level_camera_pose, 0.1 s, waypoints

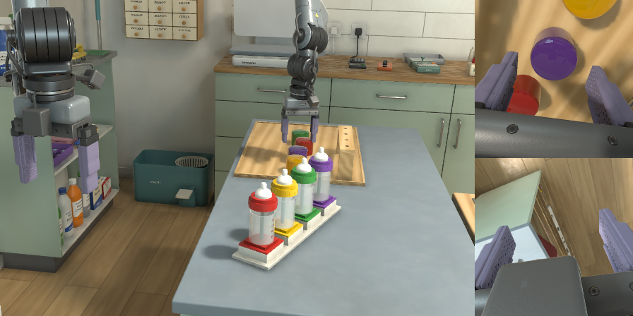R -256 324 780, 0 100 0, -95 0 32, 94. L 189 520 1591, 0 100 0, -100 0 -9, 74. Base. Camera 605, 1 35 94, 100 -2 0
R436581445500600500405500532094 L547630648500600500400500491074 B500500500

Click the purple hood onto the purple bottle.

R436581445500600500405500531094 L547635648500600500400500491074 B500501500
